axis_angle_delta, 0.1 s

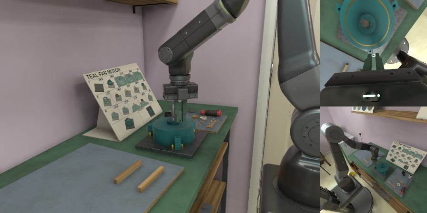R 443 -104 127, -1 -1 -100, -86 -51 1, 11. Base. Camera 187 648 403, 39 -88 -28, -92 -40 -3

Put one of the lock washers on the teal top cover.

position: 0.5 1.5 -1.6; rotation: 0.02 -0.22 -0.97 2.1; gripper: 0.0
base: 0.0 0.0 0.0
